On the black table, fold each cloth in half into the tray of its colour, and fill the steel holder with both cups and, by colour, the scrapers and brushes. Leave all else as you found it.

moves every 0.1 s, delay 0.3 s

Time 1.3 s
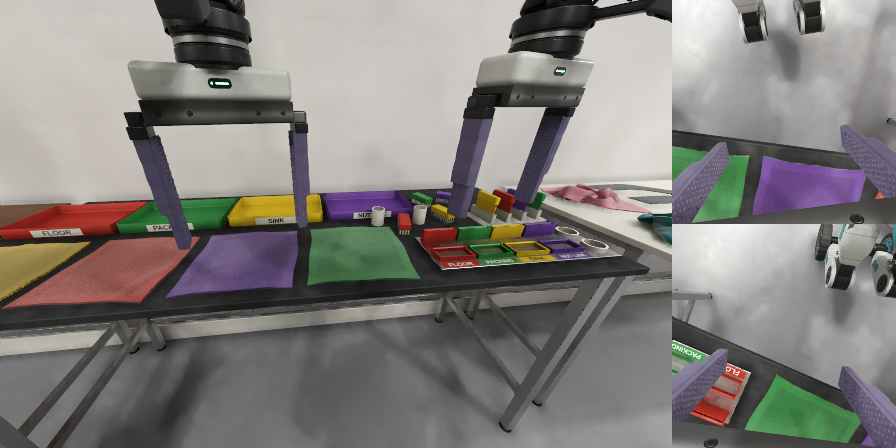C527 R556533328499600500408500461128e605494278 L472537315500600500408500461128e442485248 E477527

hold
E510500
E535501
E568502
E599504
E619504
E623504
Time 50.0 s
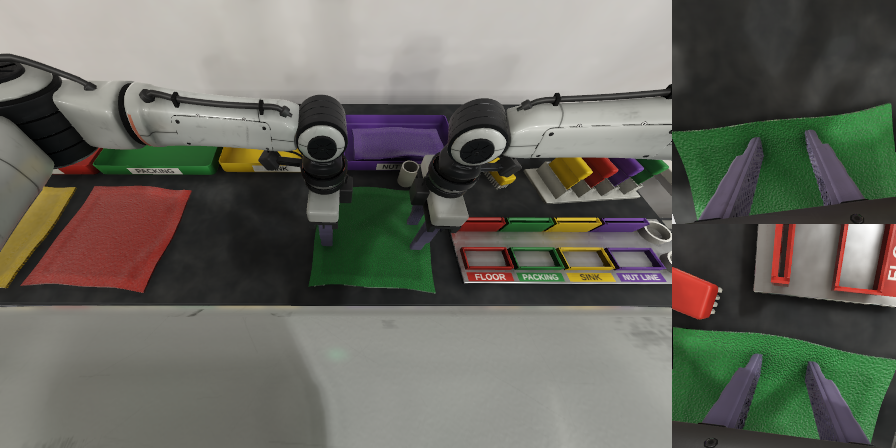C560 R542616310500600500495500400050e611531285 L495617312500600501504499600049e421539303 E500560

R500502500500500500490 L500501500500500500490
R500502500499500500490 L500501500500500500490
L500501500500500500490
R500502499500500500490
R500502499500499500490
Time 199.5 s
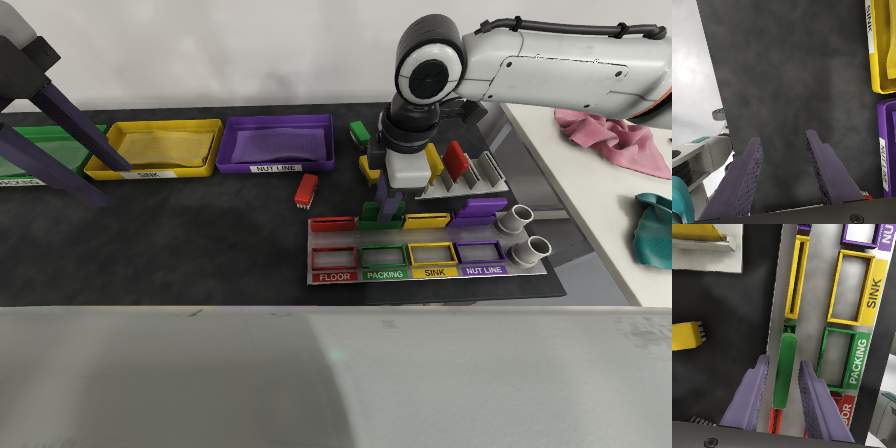C560 R522598314500600500504500400034e595532296 L422565302500600500499500600050e368524257 E500560

R500487500
R500478500
R501473501
R503475504500504500500
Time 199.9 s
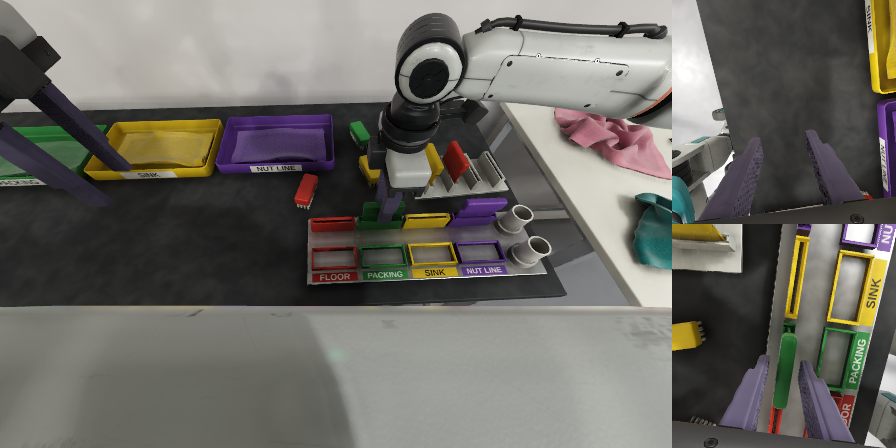C560 R522597314500600500504500400034e595530296 L422565302500600500499500600050e368524257 E500560

R506480507500508500500
R509488510500512500500
R510495511500514500500
R510499512500515500500
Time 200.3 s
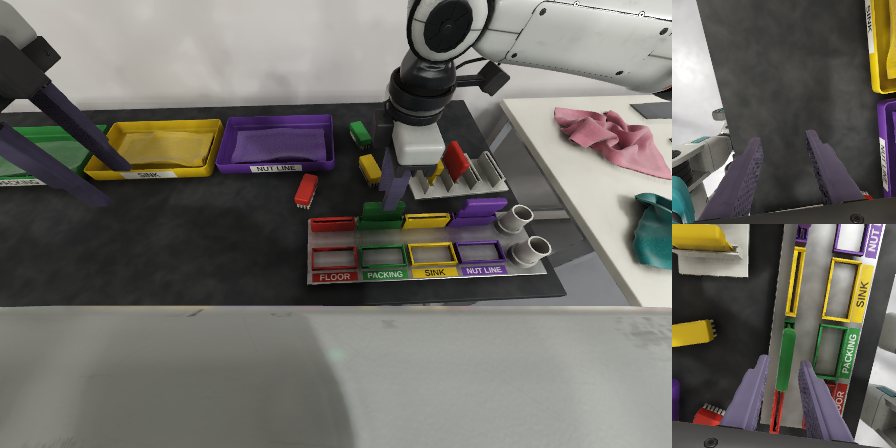C560 R523586315500600500500500400034e596526296 L422565302500600500499500600050e368524257 E500560

R511499512500516500500
R511499512500516500500e506496496
R511498512500515500500
R510498513500515500500
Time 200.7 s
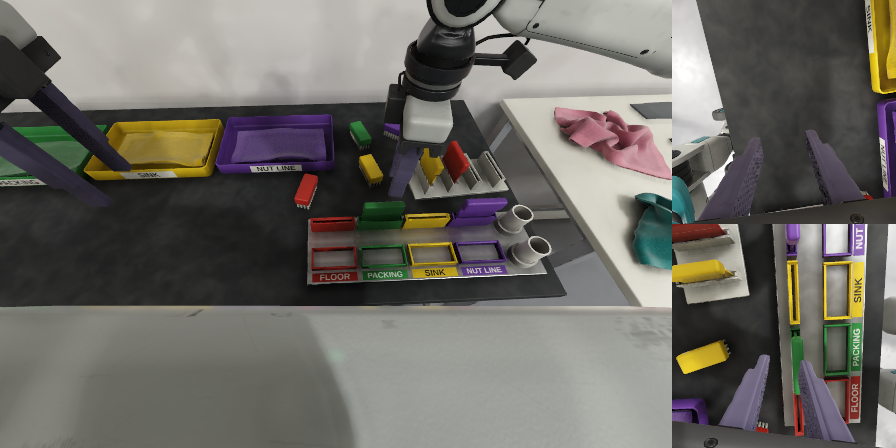C560 R528584320500600500479500402034e599525294 L422565302500600500499500600050e368524257 E500560

R511499513500515500500
R511499512500515500500
R511498512500516500500
R511498512500516499500
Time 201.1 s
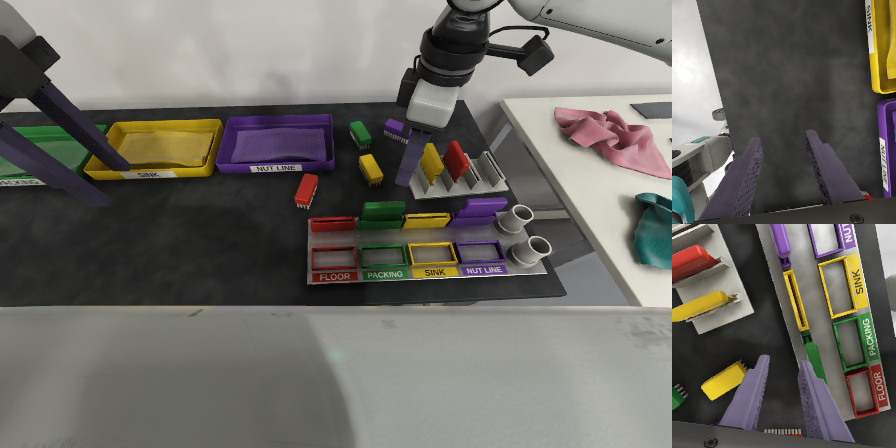C560 R532583324500600500459500409034e600524293 L422565302500600500499500600050e368524257 E500560

R511499512500515499500
R511501512500515500500
R511501512500515500500
R511501512500515500500
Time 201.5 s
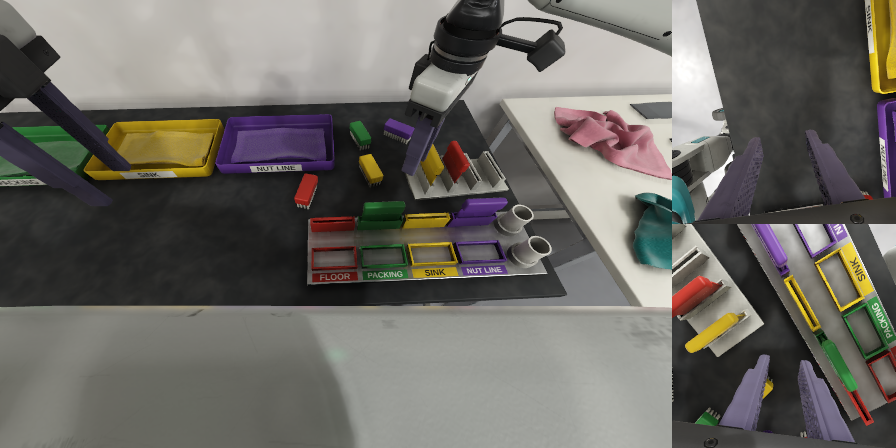C560 R537582330500600500438500421034e601524292 L422565302500600500499500600050e368524257 E500560

R511502513501515500500
R511502513501515500500e501497499
R511501512500515500500
R510501512500516500500
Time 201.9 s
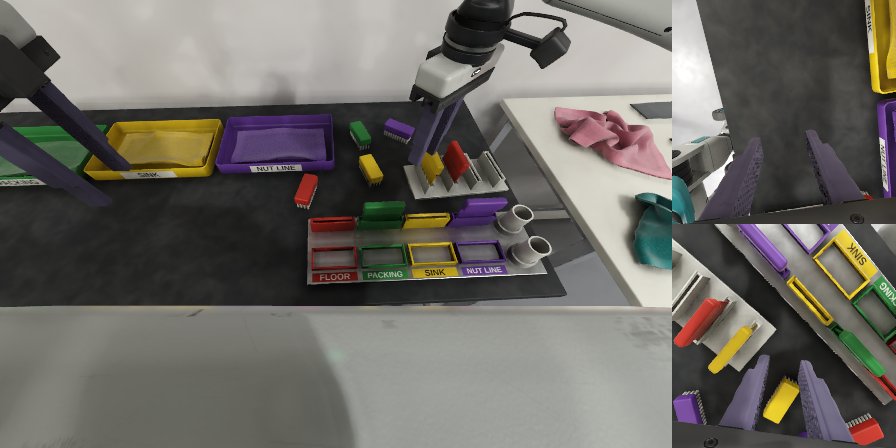C560 R541582335500600499422499438034e602524292 L422565302500600500499500600050e368524257 E500560

R510502512500516500500
R511502513500515499500
R511501513500514499500
R509501511501514500500
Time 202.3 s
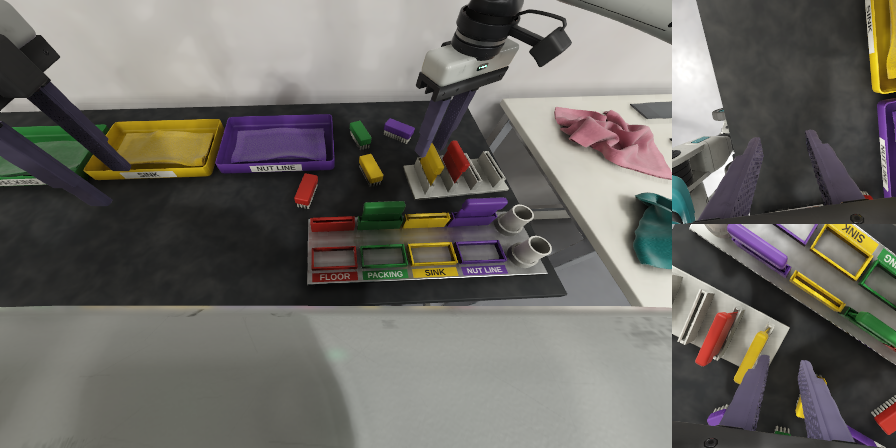C560 R546583340500600500409499458034e603524291 L422564302500600500499500600050e368524257 E500560

R508502510501512500500
R507507507500508500500
R503512503500505500500
R501513501
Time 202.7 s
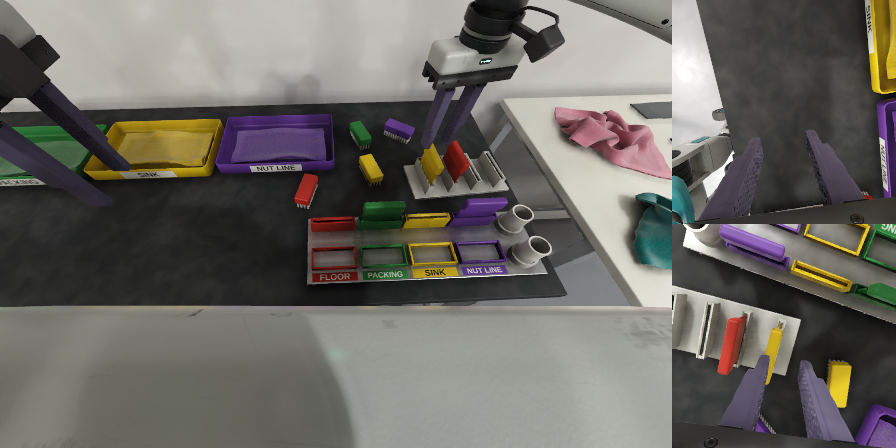C560 R551584346500600500402500479034e602524292 L422565302500600500499500600050e368524257 E500560

R501510500
R501506500
hold
hold
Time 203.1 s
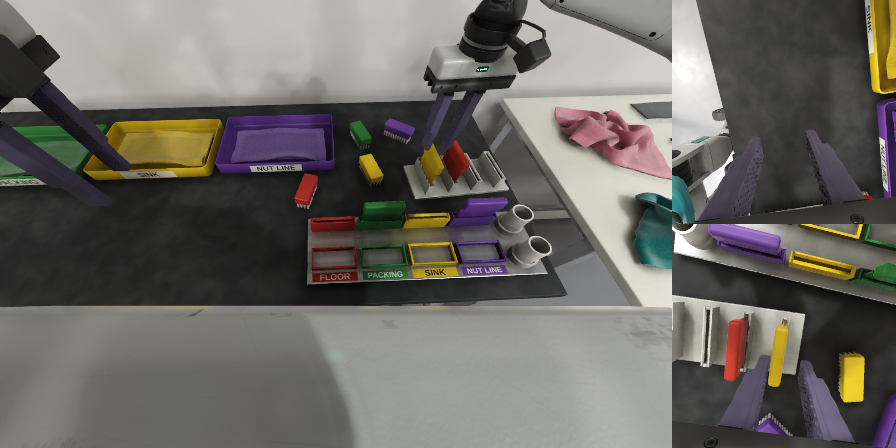C560 R552588348500600500401500488034e603526292 L422564302500600500499500600050e368524257 E500560

R499500500
R500500500
R501501500
R503502500
R504505500
R504508500
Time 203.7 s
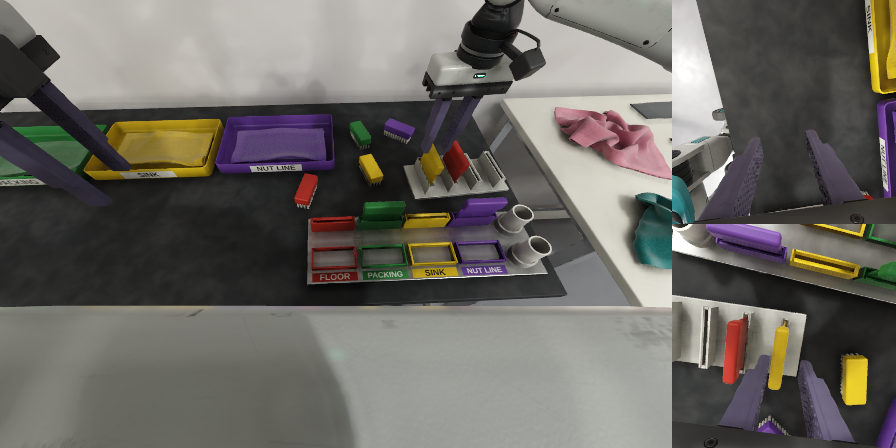C560 R553589348500600500401500488034e603527292 L422564302500600500499500600050e368524257 E500560

R503512500
R501514500
R500515500e500502500
R500512500
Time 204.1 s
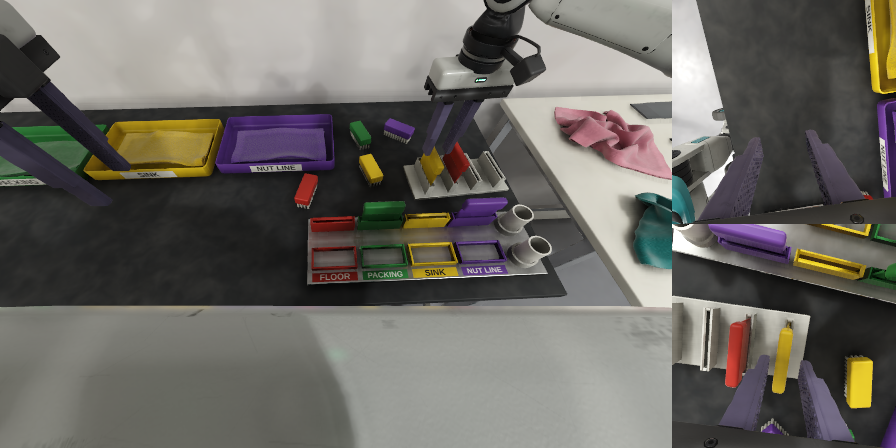C560 R554591348500600500401500488034e604528291 L422564302500600500499500600050e368524257 E500560

R500508501
R500506500
R500504500
hold
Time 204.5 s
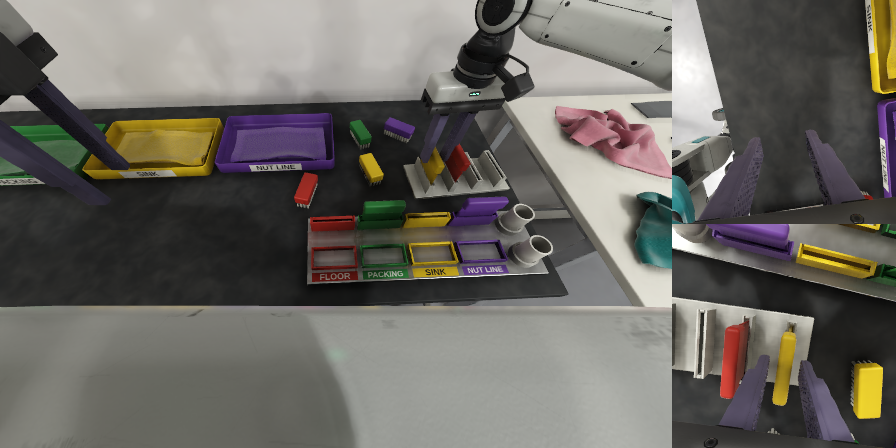C560 R554597348500600500401500488034e604529291 L422564302500600500499500600050e368523257 E500560

hold
hold
R500499500500500500466
hold
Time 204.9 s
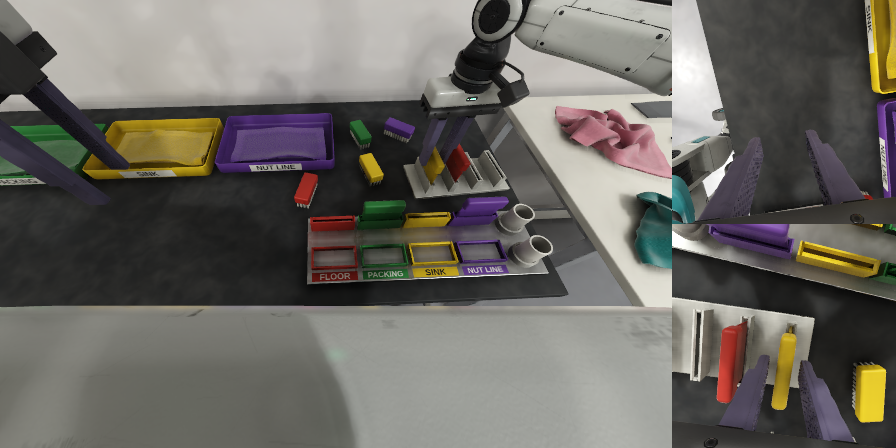C560 R554599348500600500401500488034e604530291 L422564302500600500499500600050e368523257 E500560

R500500500
hold
hold
hold
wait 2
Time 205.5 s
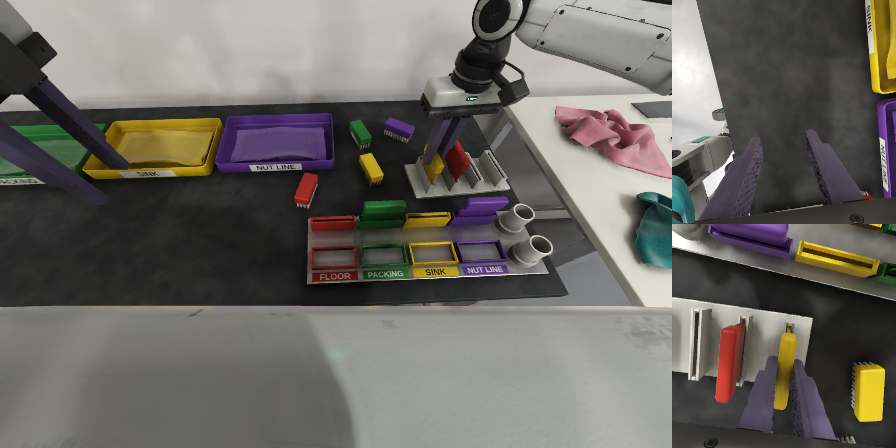C560 R554598348500600500401500488015e604530291 L422564302500600500499500600050e368523257 E500560

R500496500
R500492500
R500486501
R500481500
R500474500
R500469500
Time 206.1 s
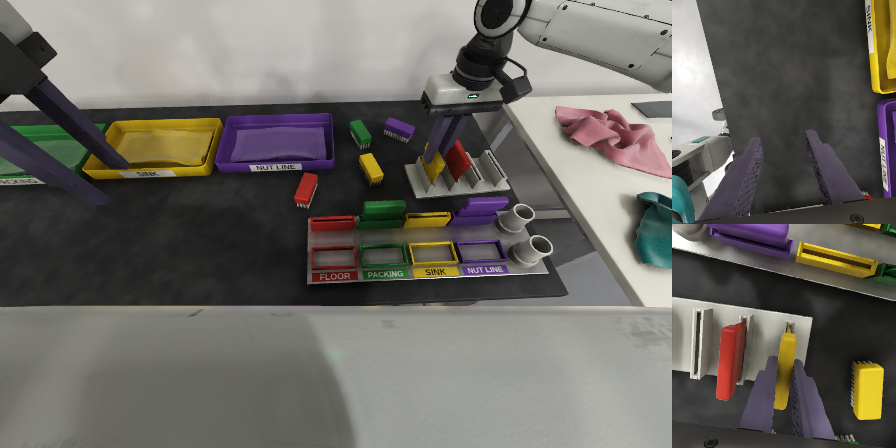C560 R554597348500600500401500488015e604529291 L422564302500600500499500600050e368523257 E500560

R500465500
R499463499500499500500
R499468497500496500500
R499476495500493500500e499487499
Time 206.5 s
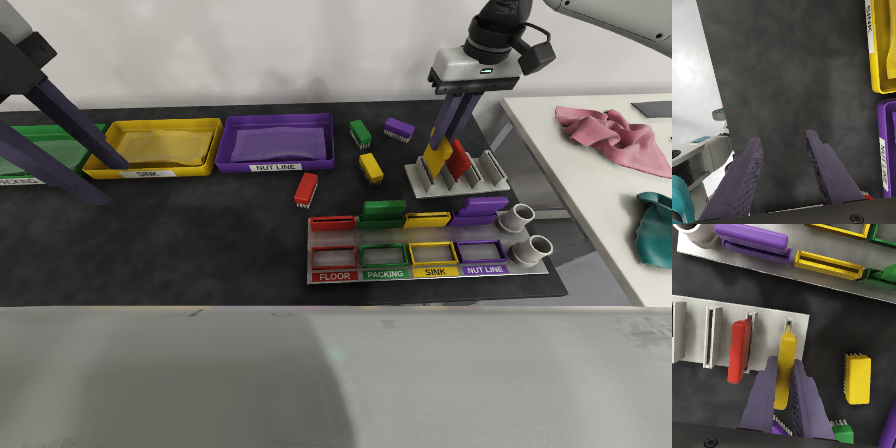C560 R554586348500600500401500488015e603525291 L422564302500600500499500600050e368523257 E500560

R498486492500489500500e502492498
R498495489499486500500e504497497
R498499489499484500500
R498499489500484500500
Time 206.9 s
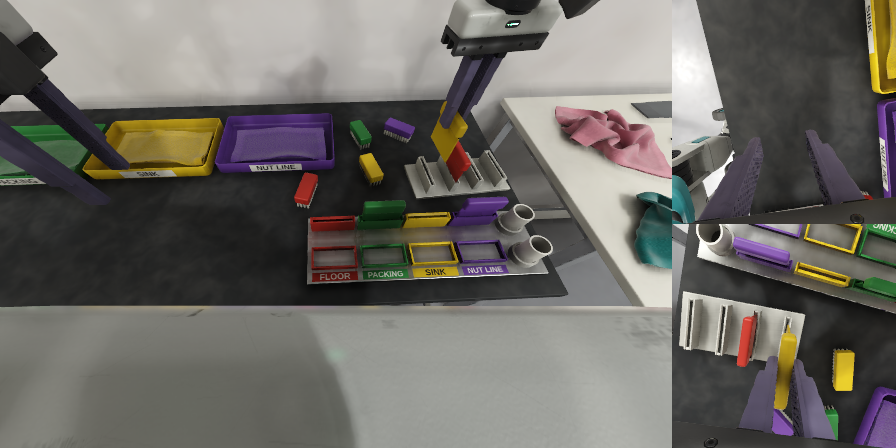C560 R554573347500600500402500482015e603520291 L422564302500600500499500600050e368524257 E500560

R497499488500484500500
R497499488500485500500
R498499489499485500500
R498499488499484500500
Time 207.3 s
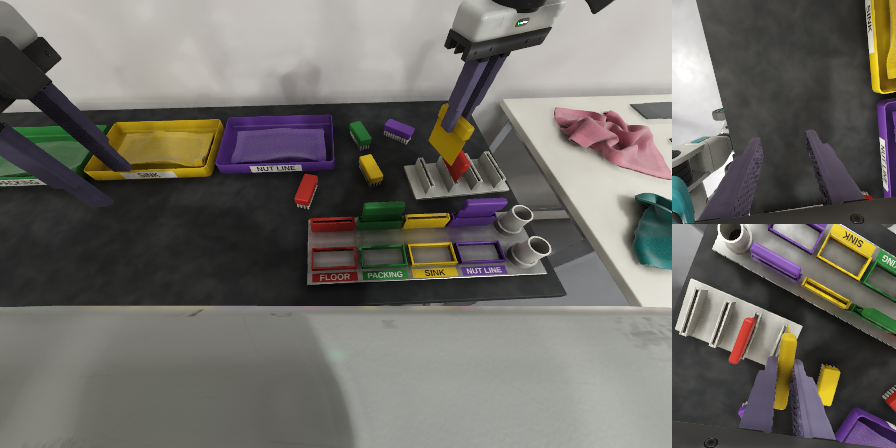C560 R553572342500600500408500460015e605520289 L422565302500600500499500600050e368524257 E500560

R497499488500484500500
R498499488500485500500
R498499488499485500500
R497500488499484500500
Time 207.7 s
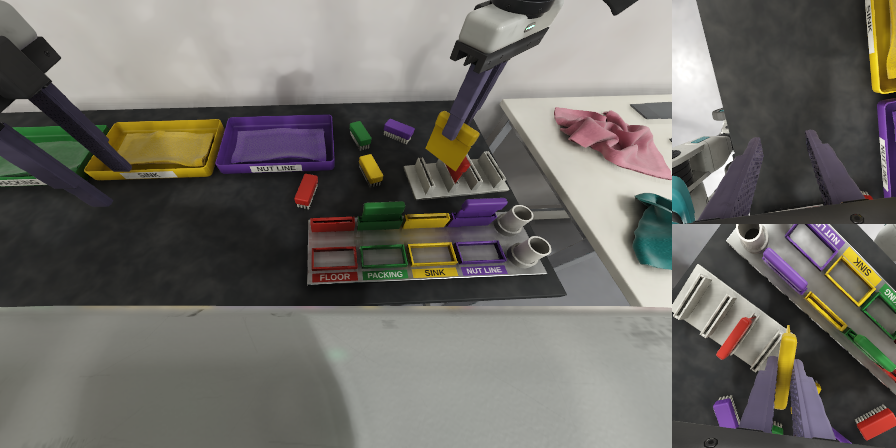C560 R552571337500600500421500439015e607520288 L422565302500600500499500600050e368524257 E500560

R497500488500484500500e505497495
R498500488500485501500
R498499487500485501500
R497500487500484500500
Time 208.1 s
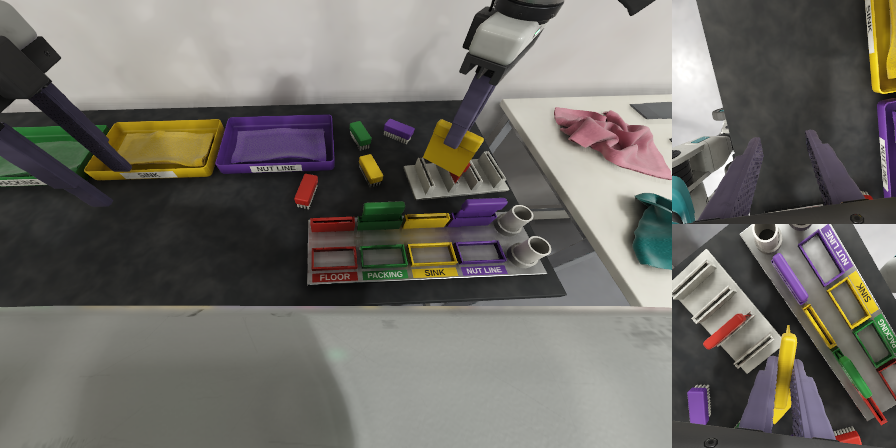C560 R551571331500600500437500422015e608521287 L422565302500600500499500600050e368524257 E500560

R497501487500484500500
R497501487499484500500
R497500487499485500500
R497500487500485500500
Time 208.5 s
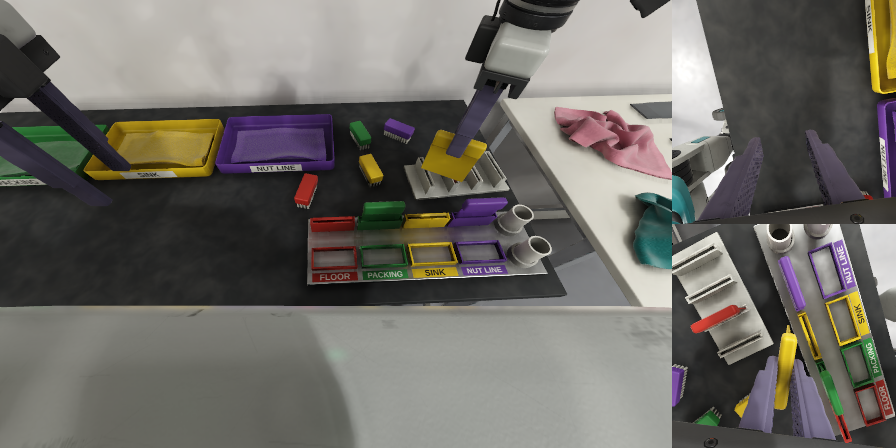C560 R550571326500600500458500409015e611520285 L422564302500600500499500600050e368524257 E500560

R498501487500484500500
R498501488500484500500
R497503489500486500500
R498506490500488500500
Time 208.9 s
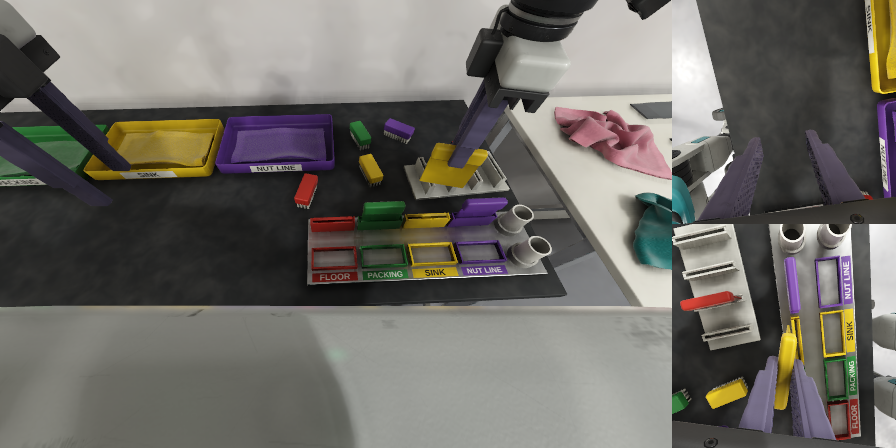C560 R548571319500600500483500401015e612521283 L422565302500600500499500600050e368524257 E500560

R499514494499493500500
R499521497
R500523499500499500500
R500521500e504505497
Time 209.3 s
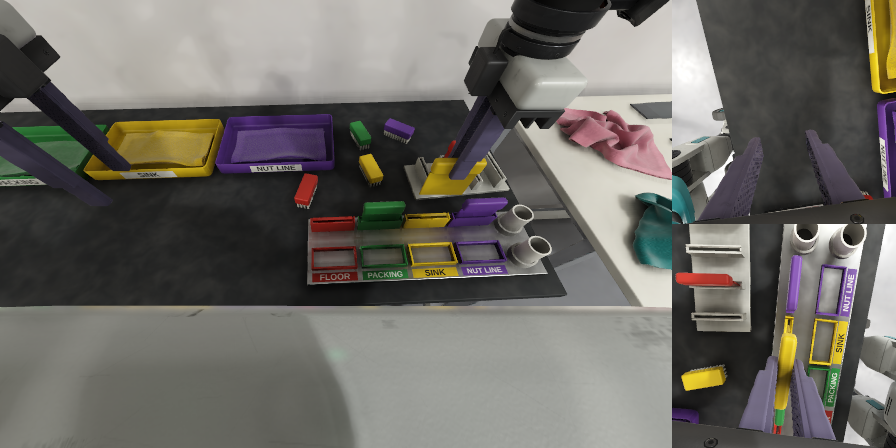C560 R548573315500600500502500400015e613523283 L422565302500600500499500600050e368524257 E500560

R500518500
R500515500
R500511500
R500507500
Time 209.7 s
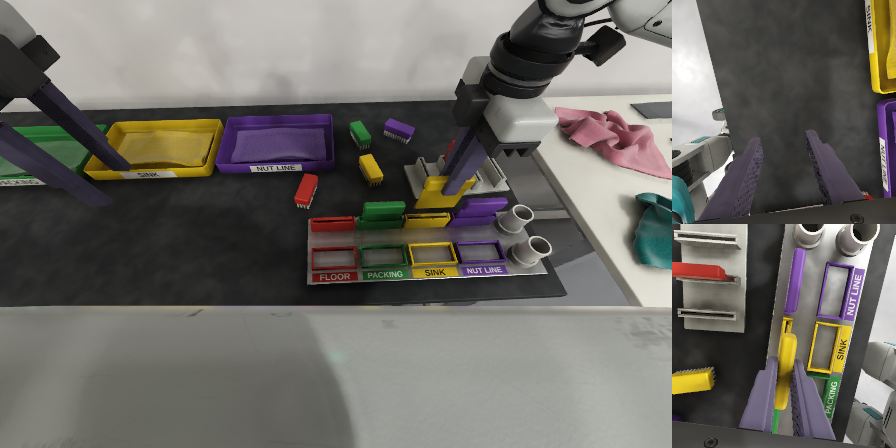C560 R547582315500600500505500400015e614526282 L422565302500600500499500600050e368524257 E500560

R500503500
hold
hold
R500501500
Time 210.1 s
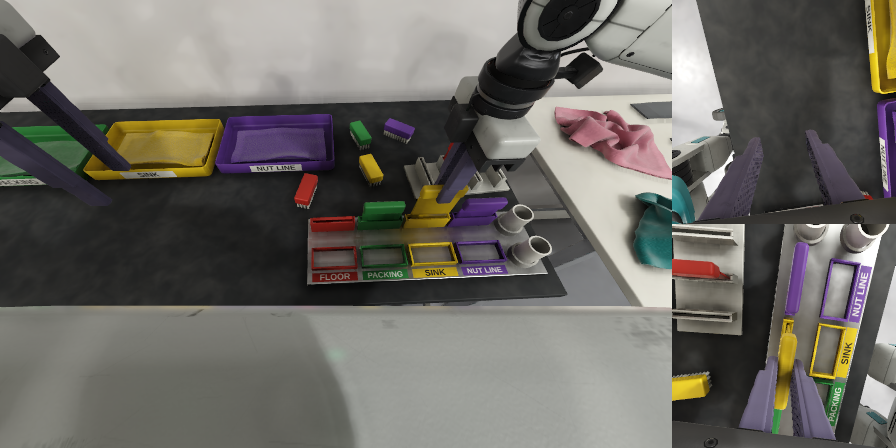C560 R547587315500600500505500400015e615528282 L422564302500600500499500600050e368524257 E500560

R499503500
R499505500
R500506500
R500506500
R500506500
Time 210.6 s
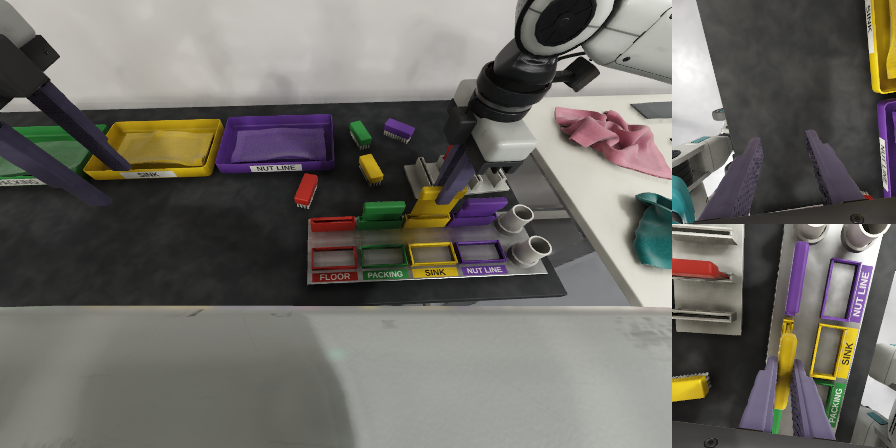C560 R547588315500600500505500400015e615528282 L422564302500600500499500600050e368524257 E500560

R500506500
R500504500
R500502500
hold
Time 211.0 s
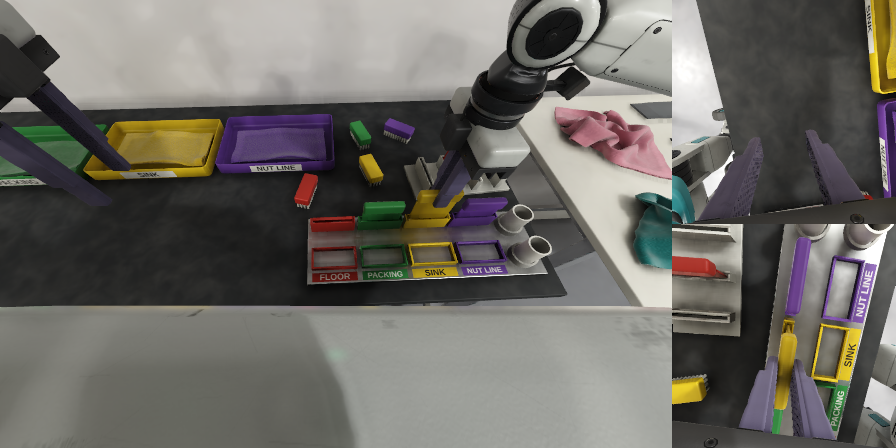C560 R547591315500600500505500400015e615530282 L422564302500600500499500600050e368524257 E500560

hold
hold
R500502500
R500505500
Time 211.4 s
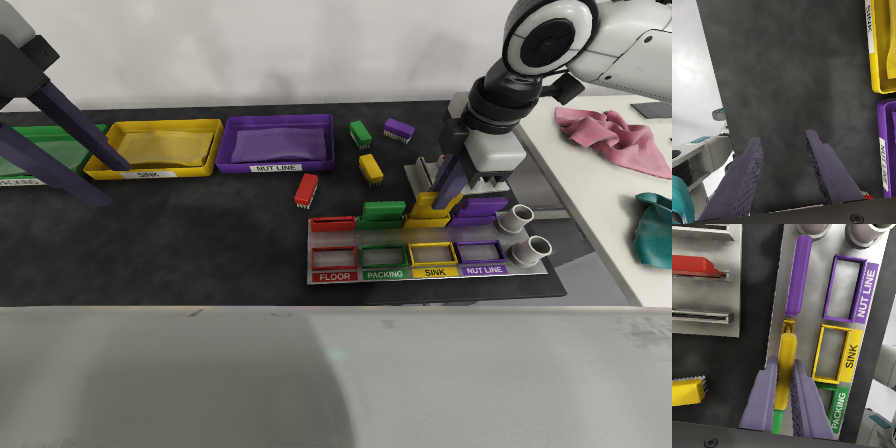C560 R547592315500600500505500400015e615530282 L422564302500600500499500600050e368524257 E500560

R500508500
R500509500
R500510500
R500509500
R500507500
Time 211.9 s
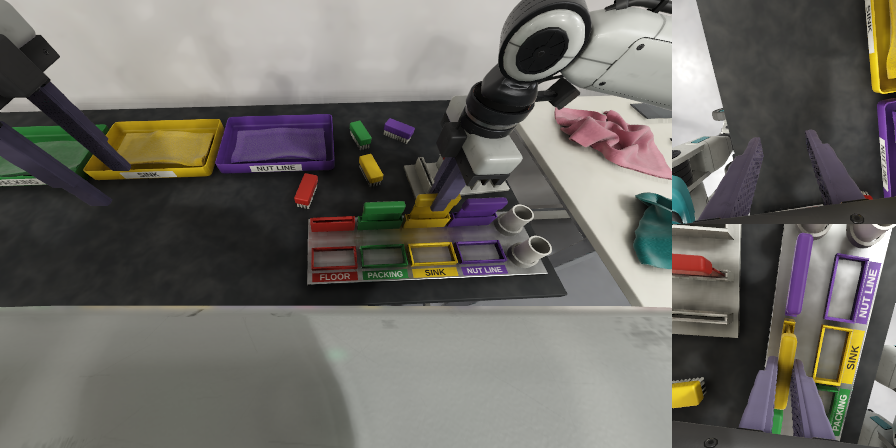C560 R547594315500600500505500400015e615531282 L422564302500600500499500600050e368524257 E500560

R500504500
R500502500
hold
hold
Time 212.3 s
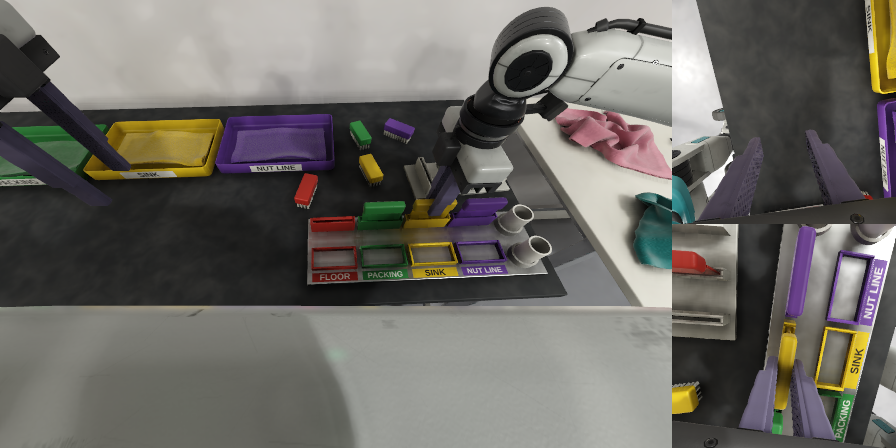C560 R547598315500600500505500400015e615533282 L422564302500600500499500600050e368524257 E500560

R500500500500500500519
hold
hold
hold
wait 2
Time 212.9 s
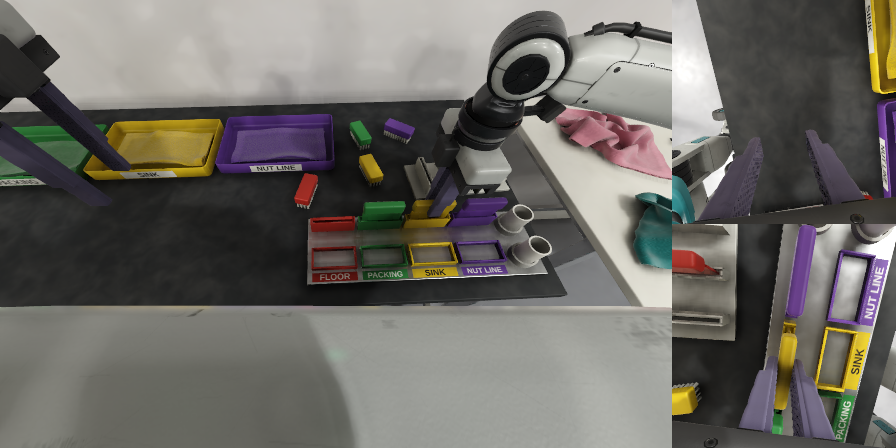C560 R547598315500600500505500400015e615533282 L422564302500600500499500600050e368524257 E500560

hold
hold
R500493500
R500486500
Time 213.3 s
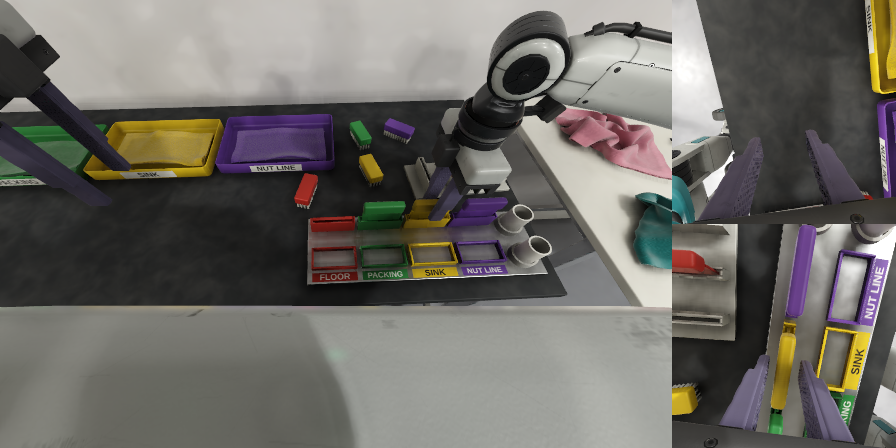C560 R547598315500600500505500400034e615533282 L422564302500600500499500600050e368524257 E500560

R500478500
R501473500500501500500
R502473503500504500500
R503477506500507500500
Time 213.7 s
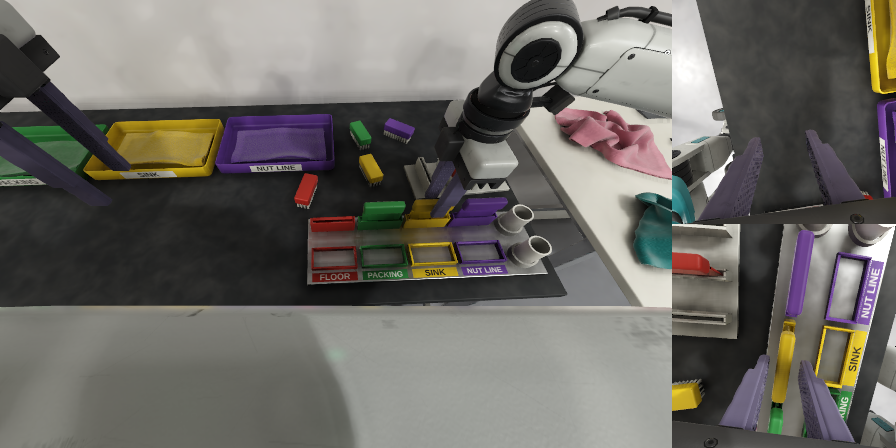C560 R547594315500600500505500400034e615532282 L422564302500600500499500600050e368524257 E500560

R505486509500511500500
R507494512500514500500e499494500
R508498513500515500500e499495500
R508498513500516500500
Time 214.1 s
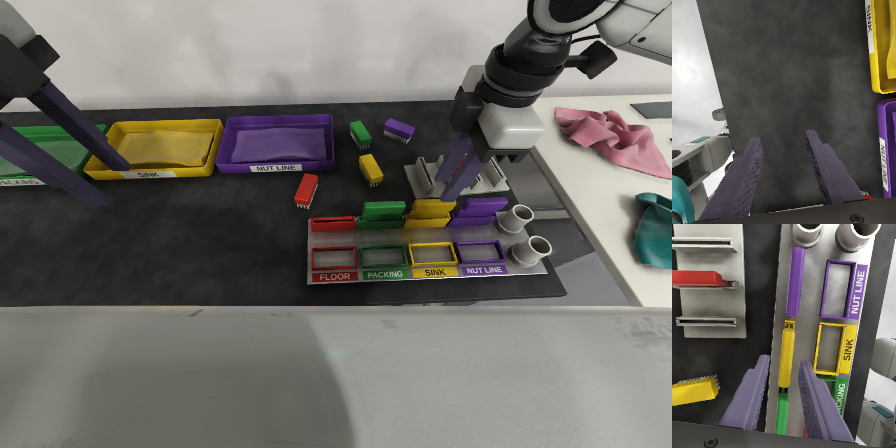C560 R548583316500600500497500400034e615528282 L422564302500600500499500600050e368524257 E500560

R508499513500516500500
R508499513500515500500
R508499512500515500500
R508498512500516500500
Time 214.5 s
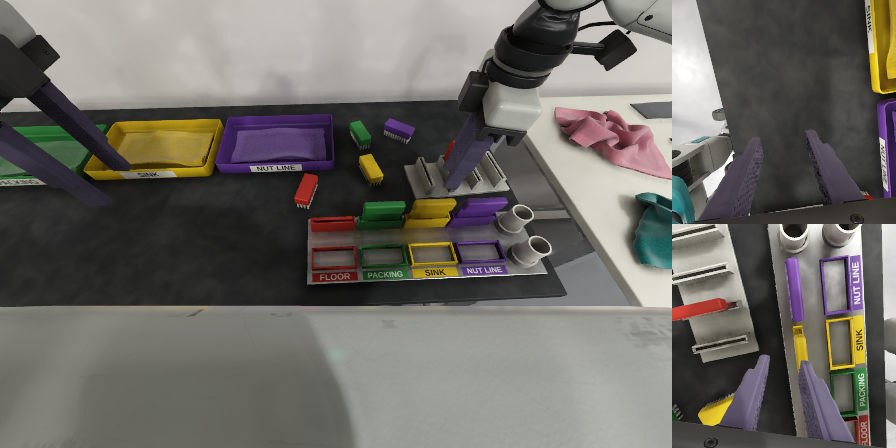C560 R552582322500600500474500404034e615526282 L422564302500600500499500600050e368524257 E500560

R508498513500516499500
R507498513500515499500
R507499513500515500500
R508499513501515500500
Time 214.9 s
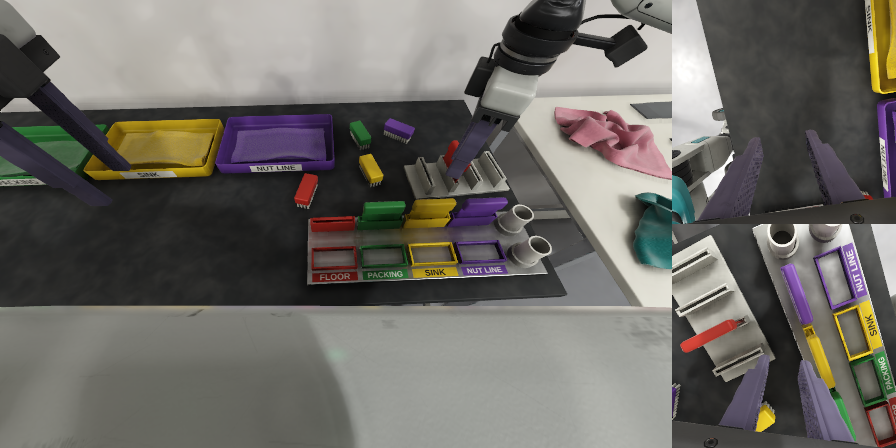C560 R555581327500600500451499413034e614526282 L422564302500600500499500600050e368524257 E500560

R508500513501515500500
R508501513500516500500
R508502513500516500500e498498502
R508501513500515500500e498495501
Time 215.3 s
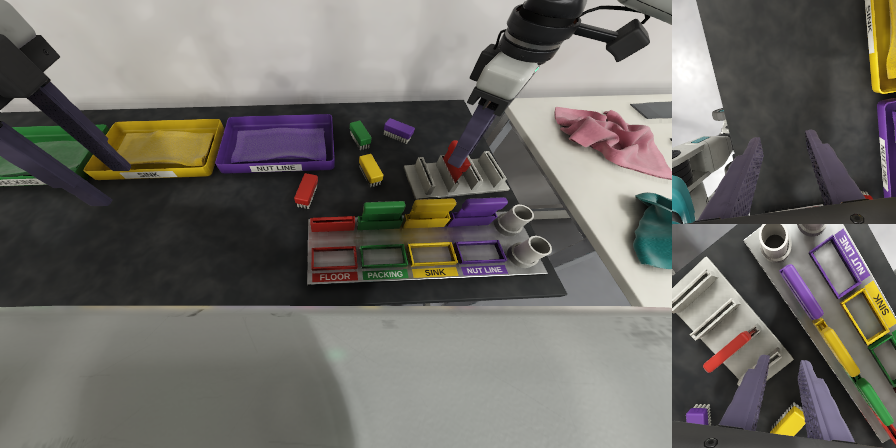C560 R558581333500600500433500426034e613526283 L422564302500600500499500600050e368524257 E500560

R507501513501515500500e497499503
R507502512500515499500e497502503
R508502512500515500500e496499504
R508501513500516500500
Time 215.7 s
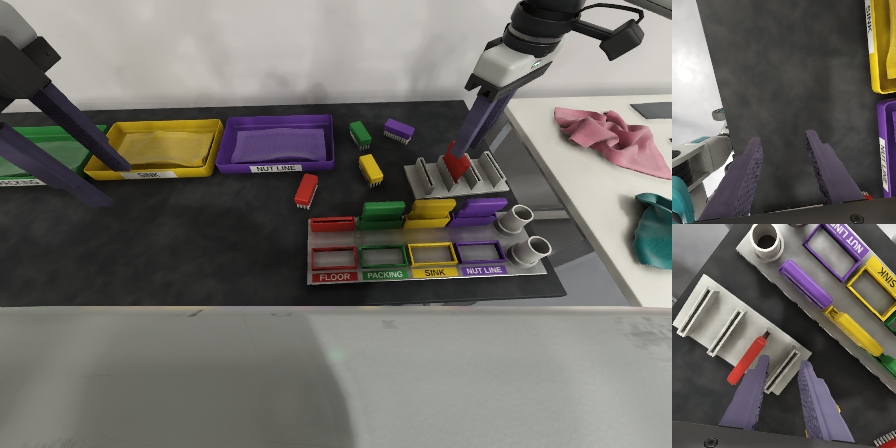C560 R562582340500600500415500447034e612526284 L422565302500600500499500600050e368524257 E500560

R508501513501516500500
R508502513501515499500
R507502512500514500500
R506502510500512500500
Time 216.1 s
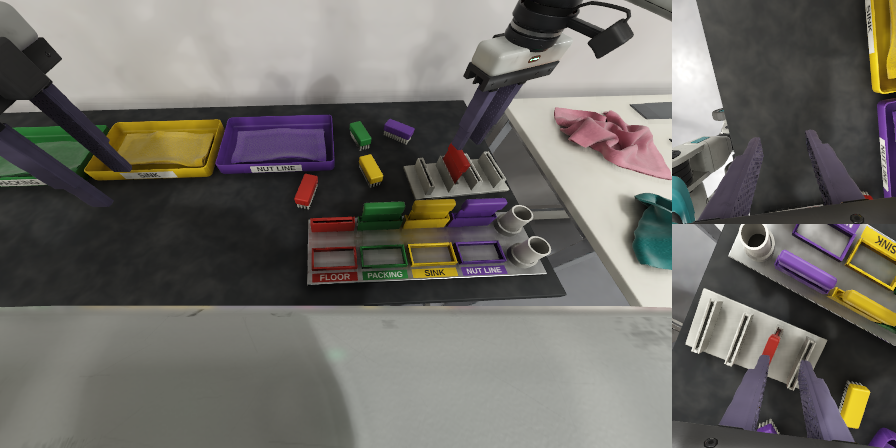C560 R565582344500600499406499466034e611526285 L422565302500600500499500600050e368524257 E500560

R504506507501508500500
R502511504501504500500
R501513501500502500500
R501511500
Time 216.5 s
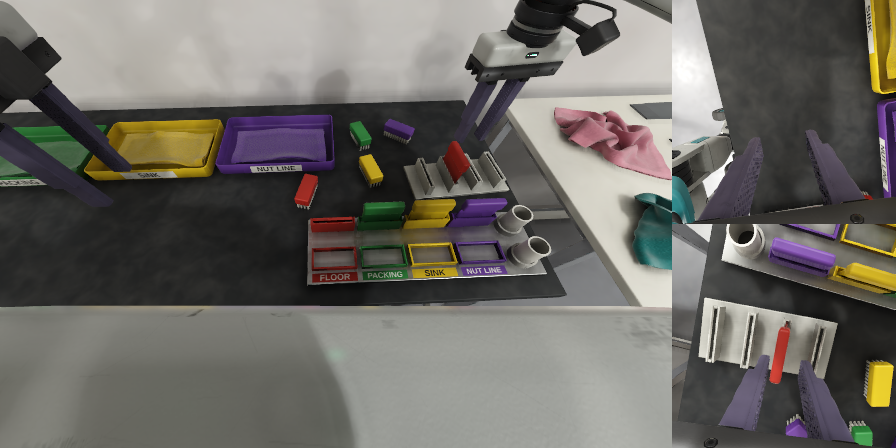C560 R568584349500600500401500486034e609526287 L422565302500600500499500600050e368524257 E500560

R500506500
R500502500
hold
hold
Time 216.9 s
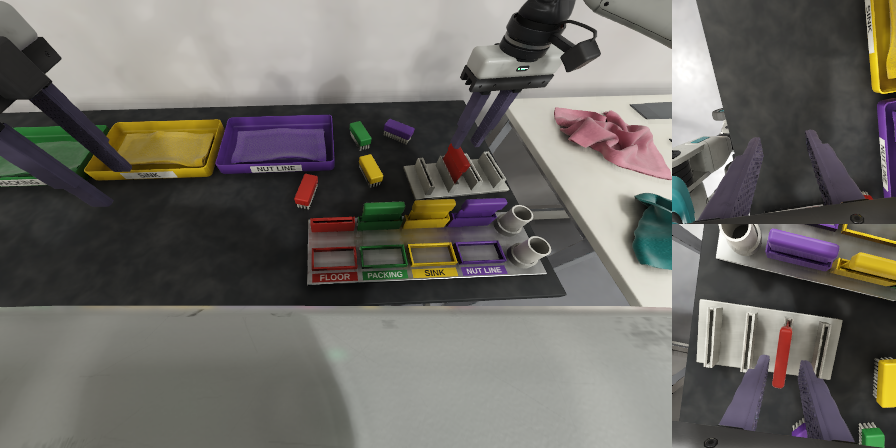C560 R569588350500600500401500488034e609528287 L422565302500600500499500600050e368524257 E500560

R500502500
R501504500
R502508500
R502510500
R501513500
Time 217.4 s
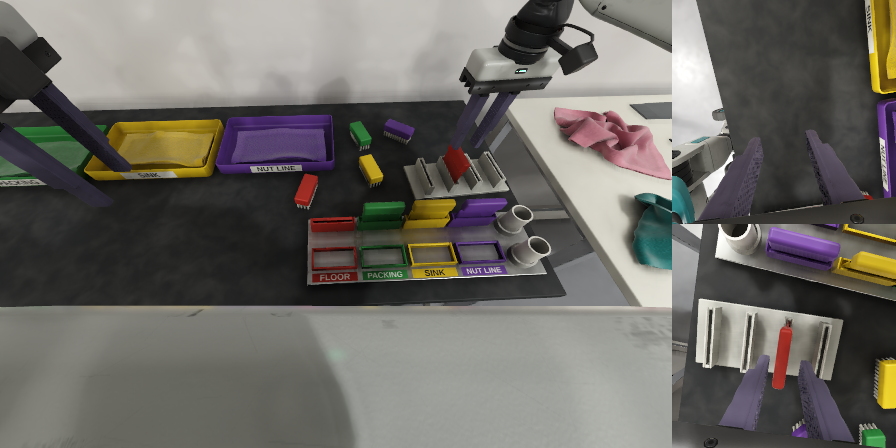C560 R569589350500600500401500488034e609529287 L422565302500600500499500600050e368524257 E500560

R500515500
R500515500
R500513500
R500509500
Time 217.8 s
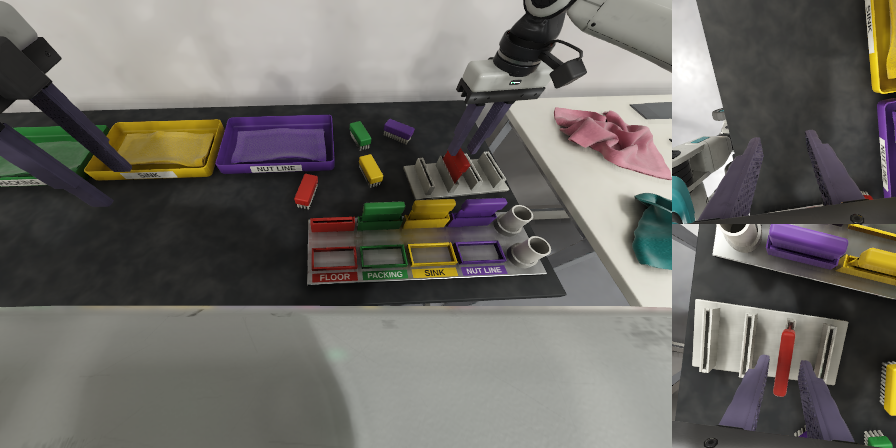C560 R569594350500600500401500488034e610530287 L422565302500600500499500600050e368524257 E500560

R500506500
R500503500
hold
hold
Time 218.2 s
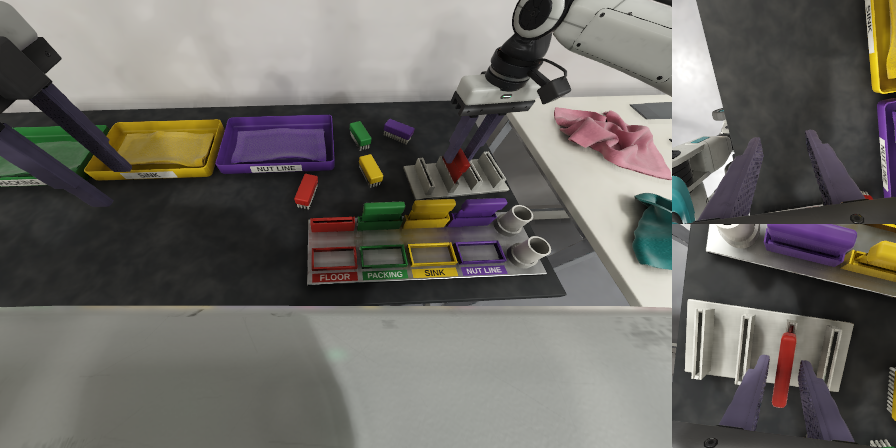C560 R569599350500600500401500488034e610533287 L422565302500600500499500600050e368524257 E500560

R500500500
hold
R500500500500500500466
hold
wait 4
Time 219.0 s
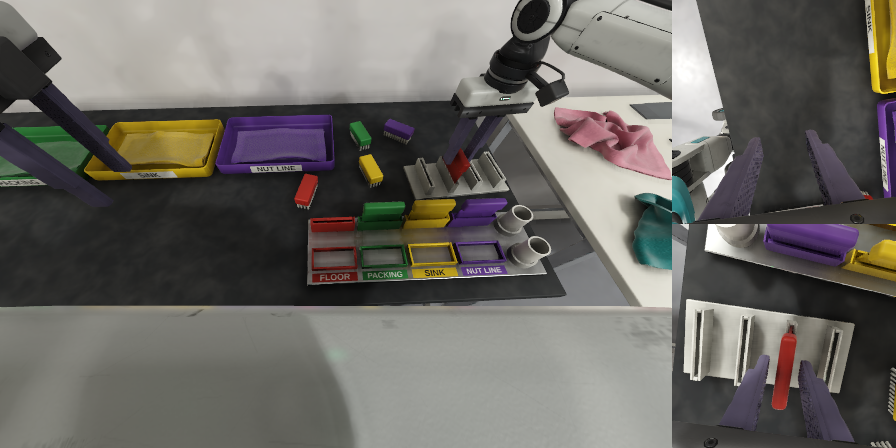C560 R569600350500600500401500488031e610533287 L422565302500600500499500600050e368524257 E500560

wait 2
R500496500
R500491500e499492500
R500485500
R500481500
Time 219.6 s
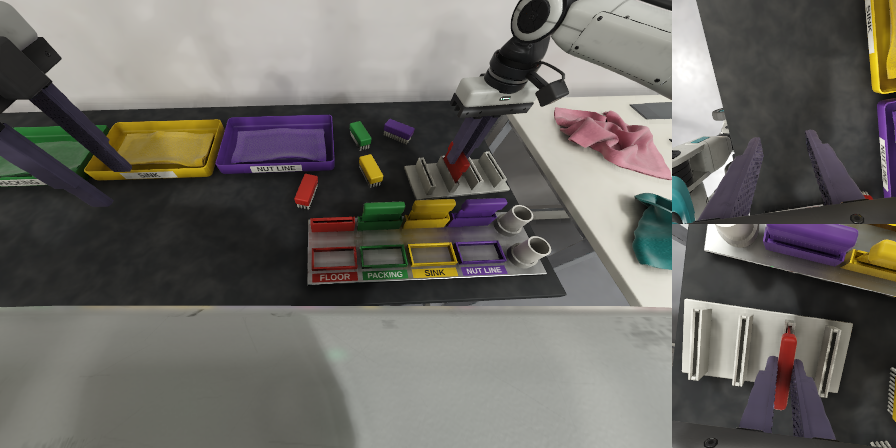C560 R569599350500600500401500488015e610533286 L422565302500600500499500600050e368524257 E500560

R500475500
R500470500
R499465500
R498463499
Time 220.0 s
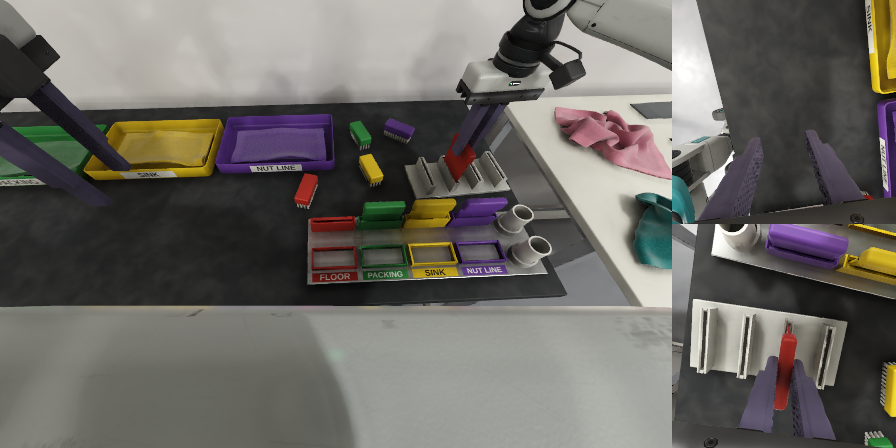C560 R569592350500600500401500488015e610530286 L422565302500600500499500600050e368524257 E500560

R493468497500496500500
R488476494500492500500
R483486491500489499500
R478494489500486500500e495493503
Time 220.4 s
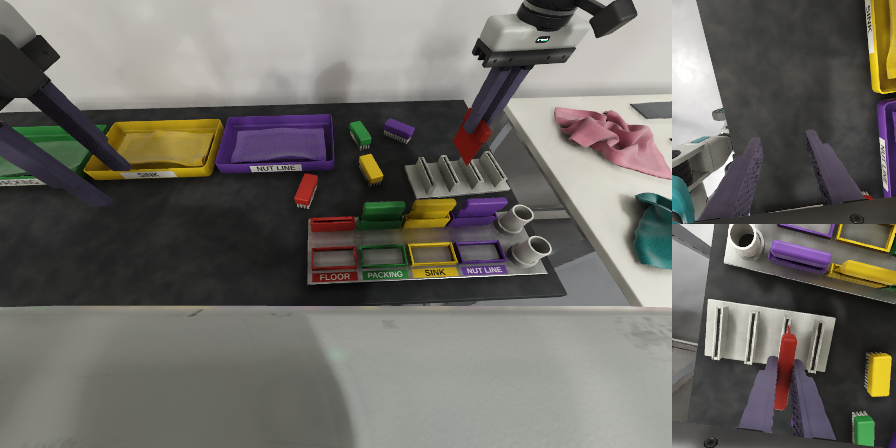C560 R568577349500600500401500487015e609524287 L422565302500600500499500600050e368524257 E500560

R475498487499484500500
R475499487499484500500
R475500487500484500500
R475499487500485501500
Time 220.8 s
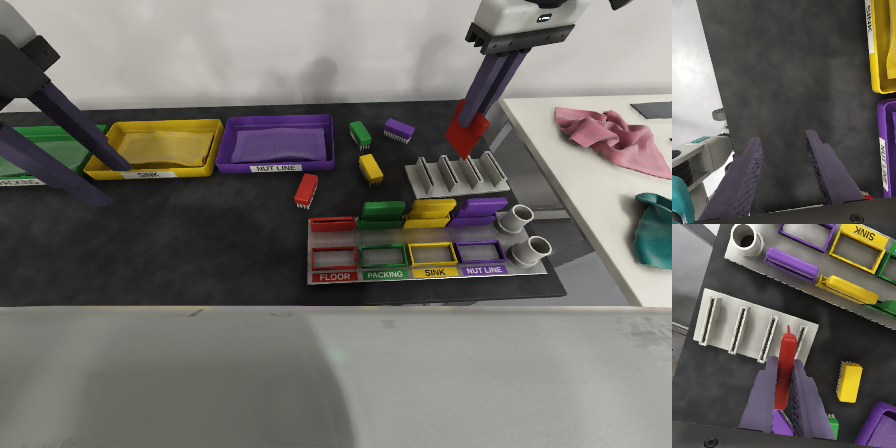C560 R560571345500600500405500469015e607521288 L422565302500600500499500600050e368524257 E500560

R475499487500485501500
R475499487499484500500
R475499487499484500500
R475499487500485500500
